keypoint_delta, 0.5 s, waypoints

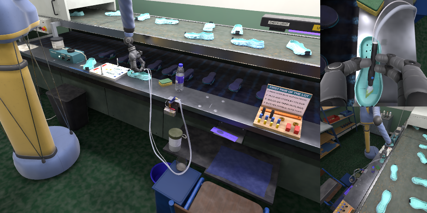R -157 746 1668, 35 91 -23, -55 0 -83, 6, tips 0 -16 159, 15 13 159, -15 12 160. Base. Camera 1562, 0 55 83, 100 -1 0

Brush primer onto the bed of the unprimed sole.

R488487507532473467540472476t500517489i500484490m500486493 B500500500
